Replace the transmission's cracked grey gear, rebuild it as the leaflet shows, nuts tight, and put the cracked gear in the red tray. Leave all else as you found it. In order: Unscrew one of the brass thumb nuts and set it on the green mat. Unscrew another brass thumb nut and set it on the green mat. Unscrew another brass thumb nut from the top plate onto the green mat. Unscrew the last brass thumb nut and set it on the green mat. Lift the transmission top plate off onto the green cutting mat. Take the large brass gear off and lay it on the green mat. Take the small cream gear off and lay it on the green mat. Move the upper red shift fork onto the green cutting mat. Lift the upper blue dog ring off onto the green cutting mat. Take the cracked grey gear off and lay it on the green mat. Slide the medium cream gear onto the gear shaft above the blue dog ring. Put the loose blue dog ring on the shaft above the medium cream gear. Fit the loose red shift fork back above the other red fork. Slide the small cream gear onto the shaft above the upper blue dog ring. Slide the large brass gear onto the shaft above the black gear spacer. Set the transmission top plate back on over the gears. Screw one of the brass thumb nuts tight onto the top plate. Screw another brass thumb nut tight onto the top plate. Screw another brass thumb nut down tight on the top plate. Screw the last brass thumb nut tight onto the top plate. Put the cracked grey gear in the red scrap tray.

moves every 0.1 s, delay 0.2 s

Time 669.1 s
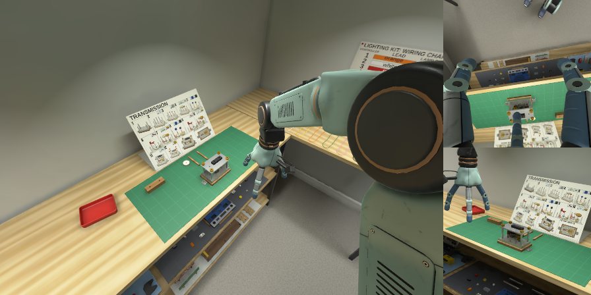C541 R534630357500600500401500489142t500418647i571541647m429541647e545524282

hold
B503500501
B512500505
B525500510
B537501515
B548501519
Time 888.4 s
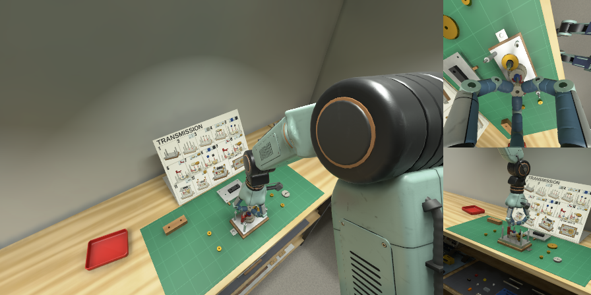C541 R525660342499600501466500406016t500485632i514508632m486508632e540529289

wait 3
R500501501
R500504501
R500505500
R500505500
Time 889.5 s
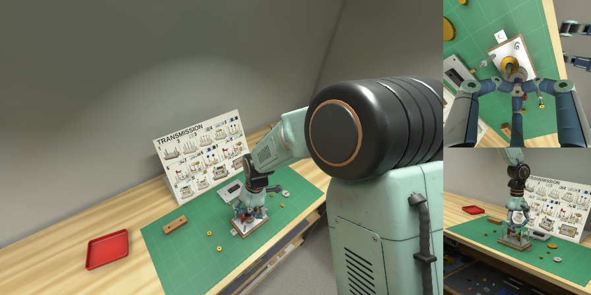C541 R525663343500600501466500406016t500485632i514508632m486508632e539531291

R500505500
R500505500
R500506500
R500506500
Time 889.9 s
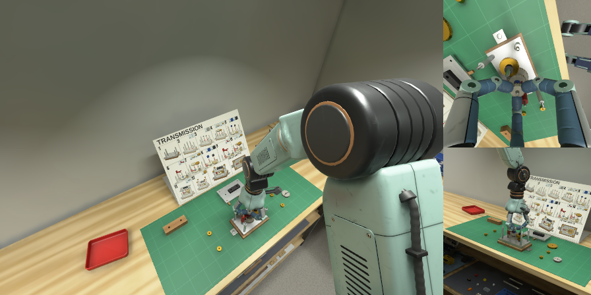C541 R525665343500600501466500406016t500485632i514508632m486508632e539532293

R500500500
hold
hold
hold
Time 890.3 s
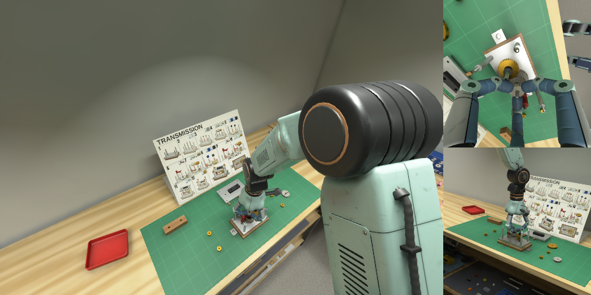C541 R525666343499600501466500406016t500485632i514508632m486508632e539533294

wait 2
R499499500t500506496i492493494m509495494
Rt500503499i496497498m504498498
Rt500499500i500501500m499500500
Rt500497500i502502500m498501500
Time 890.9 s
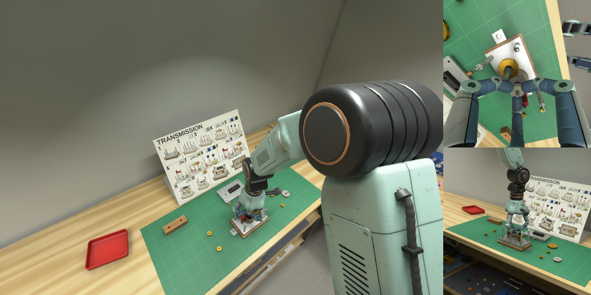C541 R525666343500600501466500406016t500485632i514508632m486508631e539533293

Rt500496500i503502500m496502500
R500500500
Rt500498500
Rm497502501
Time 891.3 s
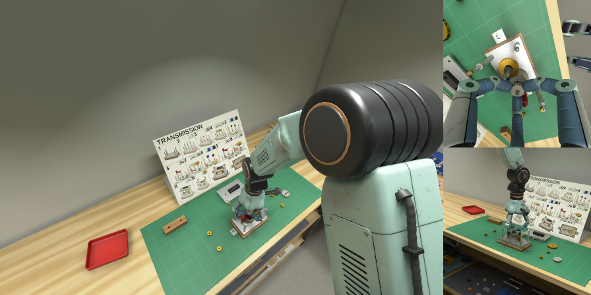C541 R525666343500600501466500406020t500482632i516509632m485509631e539533293

Rm497502501
Rm496502501
R499499500
R499492500m496501501
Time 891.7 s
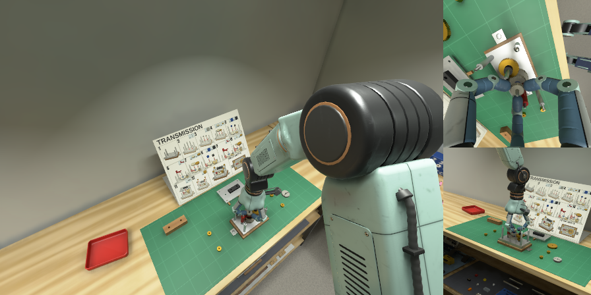C541 R525666343499600501466500406024t500480632i518510632m484510631e539533293

R500484500t500496500i503502500m492503502
R501481502500501500500t500489501i510506500m488506501
R502484505500503500500t500489501m492505501
R505490513500504500500
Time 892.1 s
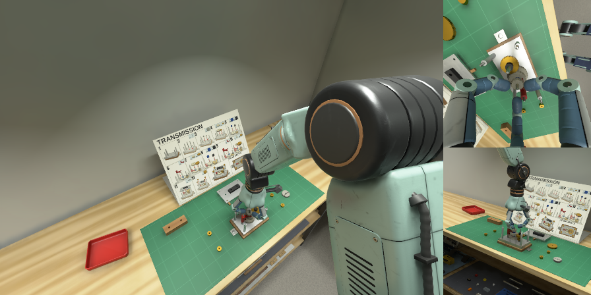C541 R525661343500600501466501406030t500477632i519511632m479512632e539531291

R508494522500505500500i503502501
R511498530500505500500
R514499536500504500500
R516499541500504500500
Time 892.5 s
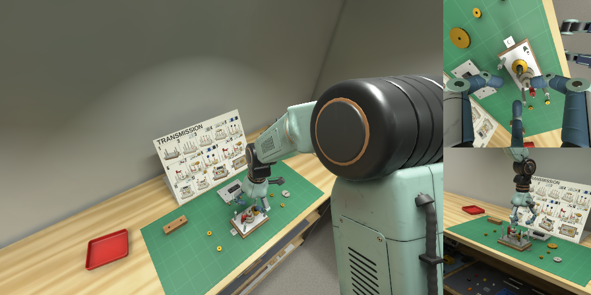C541 R527657348499600501461501408048t500468633i527516632m472516633e541530291

R516499542500505500500
R515503539500505500500
R513509535500504500500
R512518533501504500500
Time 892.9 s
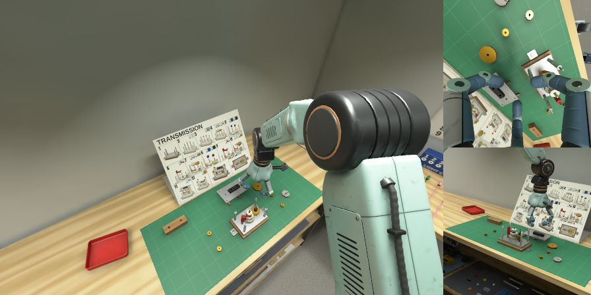C541 R534657367499600500454500411048t500468633i528516633m472516633e543538299

R512525532501504500500
R510530527501504500500
R507531519501504500500
R504528510501503499500
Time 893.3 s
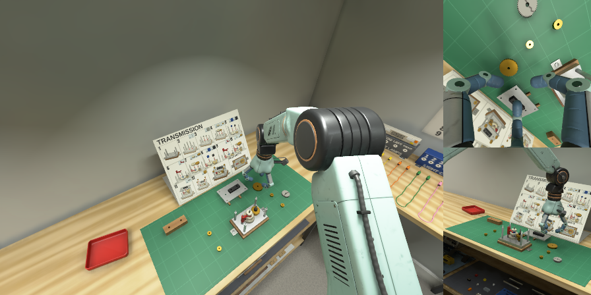C541 R540665382499600500449499414048t500468633i528516633m472516633e545550310

R502522504
R500513501
hold
hold
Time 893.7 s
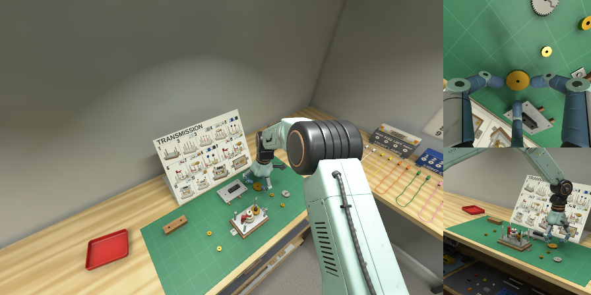C541 R541676386500600500446500416048t500468633i528516633m472516633e546560317

hold
R500507499
R500514499
R500516499
R500513500
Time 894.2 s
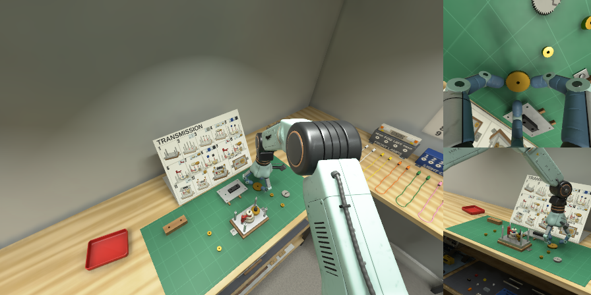C541 R541678386500600501446501416048t500468633i528516633m472516633e546561317

R500508500
hold
Rt500505500i496497500m504497500
hold
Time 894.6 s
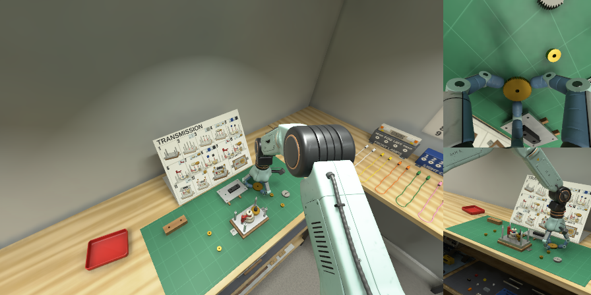C541 R541683385500600501446500416048t500468633i528516633m472516633e546564319

Ri496497500m504497500
Ri501500500m504498500
Rt500506498i494496497m506497497
Rt500511495i487492493m513493493
Rt500515492i481489488m517490488
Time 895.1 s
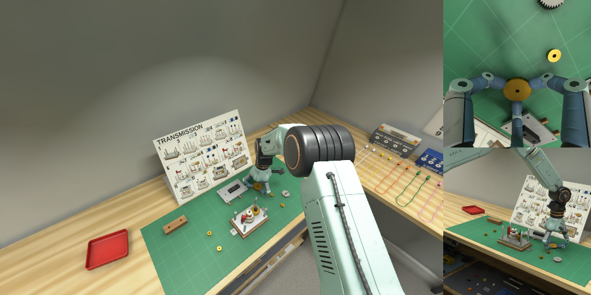C541 R541683385500600501446501416041t500472633i525514633m475514633e546564319

Ri482490489m517490489
Rm516490490
hold
hold
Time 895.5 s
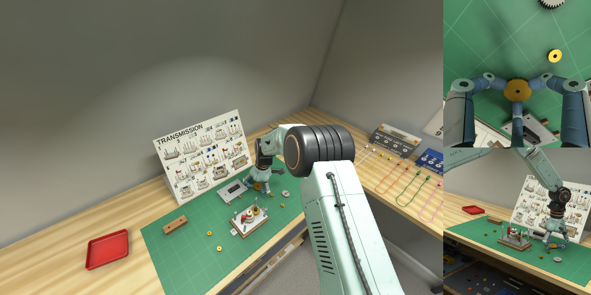C541 R541683385500600501446501416038t500473632i524514632m477514631e546564319

R500491500
R500480499500501501500
R500470499500504501500
R499465496499507500500
R498464491500508500500
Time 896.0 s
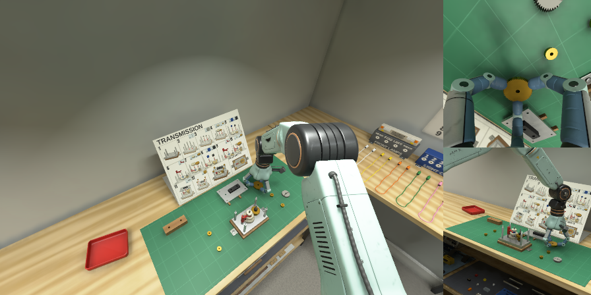C541 R541679385499600501445501416038t500474632i524514632m477514631e546561317

R496466484500508500500
R494471476499508500500
R493477470499508500500
R491484462499508500500
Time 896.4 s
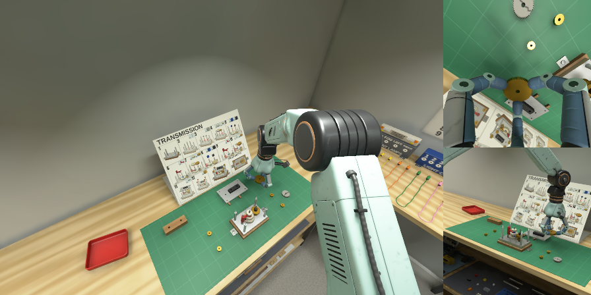C541 R540666382499600501437501422038t500474632i524514632m477514631e546550310

R489489455499508500500
R489494454500508500500
R489498458500508500500
R491502464499509500500
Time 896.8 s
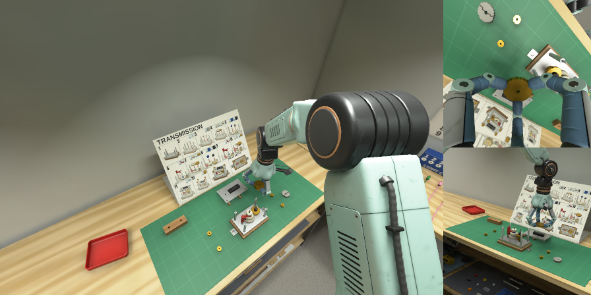C541 R536657365499600501427500431038t500474632i524514632m477514631e544537299

R494504474499508500500
R497508484
R498510492499501500500
R499507498
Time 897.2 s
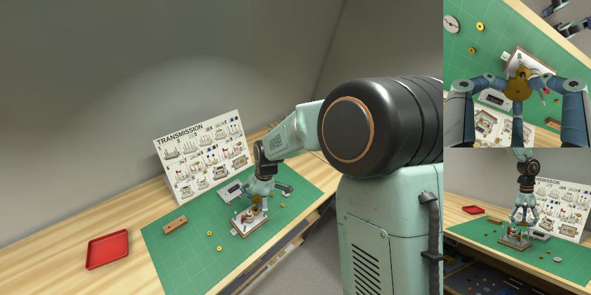C541 R533657350499600502419500441038t500474632i524514632m477514631e543530291

hold
Ri482491490m515489491
hold
hold
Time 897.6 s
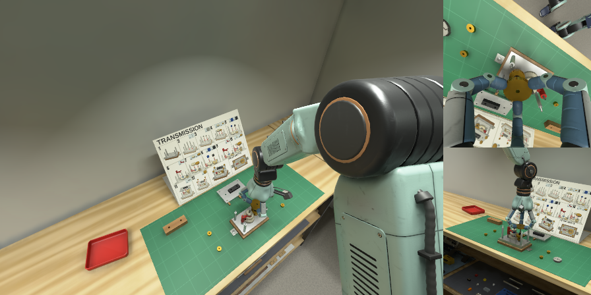C541 R532660347499600501419500442038t500474632i524514632m477514631e542531292

R500500501
R500501501
R500503500
R500505500
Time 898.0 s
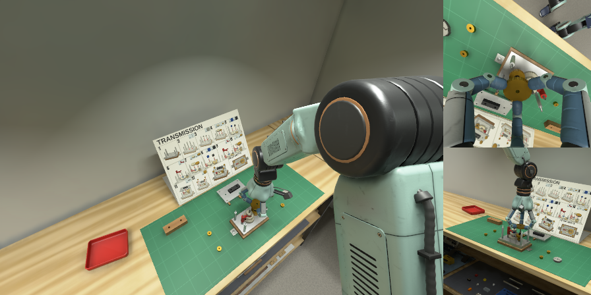C541 R532660348499600501419500442038t500474632i524514632m477514632e542531292

R500505500
R500505500
R500505500
R500505500
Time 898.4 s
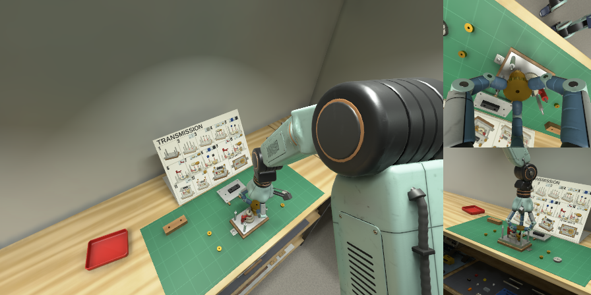C541 R532662348499600501419500442038t500474632i524514632m477514632e542532293

R500505500
R500505500
R500505500
R500505500
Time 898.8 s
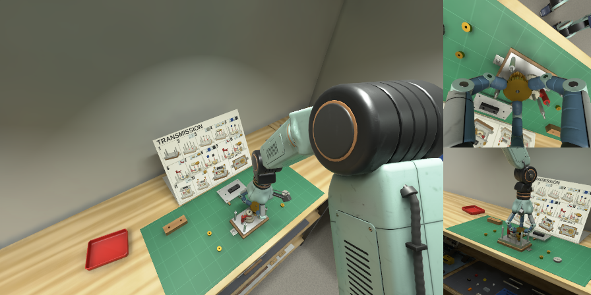C541 R532664348499600501419500442038t500474632i524514632m477514632e542533294

R500505500
R500505500
hold
R500499500
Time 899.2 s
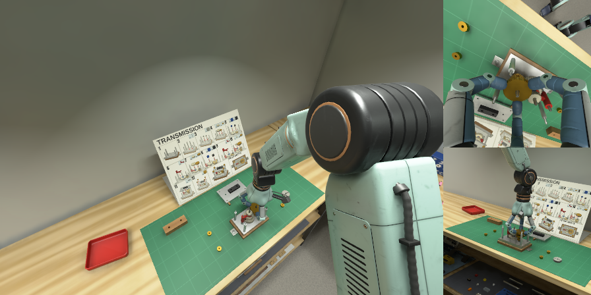C541 R532667348499600501419500442038t500474632i524514632m477514632e542534296

R500499500
R500500500
hold
hold
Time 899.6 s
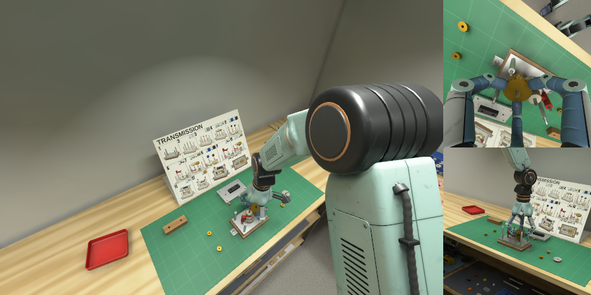C541 R532667348500600501419500442038t500474632i524514632m477513632e542534296

hold
Rt500507497i491495496m509495496
Rt500500501i499500500m501500500
Rt500498500i502501500m498501500
Rt500496500i503502501m497502500
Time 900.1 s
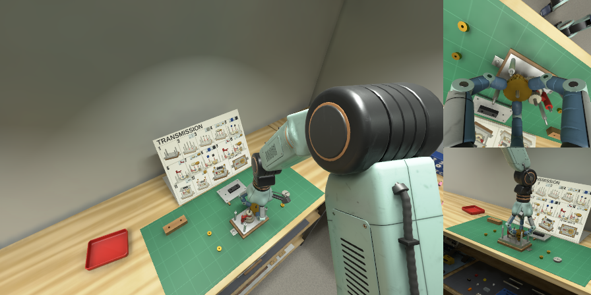C541 R532667348499600501419500442038t500473632i524514632m477513632e542534296

Rt500496499
Ri502501501m498501500
Ri501500500
Rt500499501
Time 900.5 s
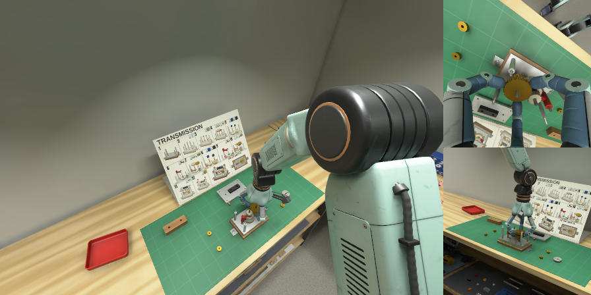C541 R532667348499600501419500442046t500469632i527516633m474515632e542534296

hold
Rm499500501
Ri501500500
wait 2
R500490500
R500480500t500499502i505503507m495503507
R500476500t500492510i512507512m488507512
R500477501t500474513i519511511m481511511
